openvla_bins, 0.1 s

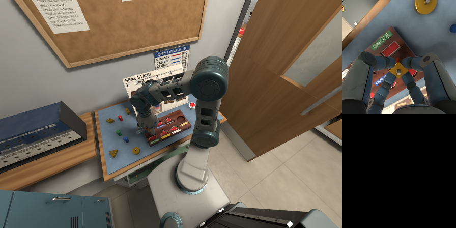R -129 93 692, -1 61 79, -54 -67 51, 22, tips 0 -22 156, 21 0 157, 0 19 157, -20 0 157. Base. Head -26 52. Camera 693, 0 -61 -79

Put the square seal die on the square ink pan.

141 118 136 128 130 128 12 128 128 128 128 128 128 128 128 128 128 128 128 128 128 128 128 128
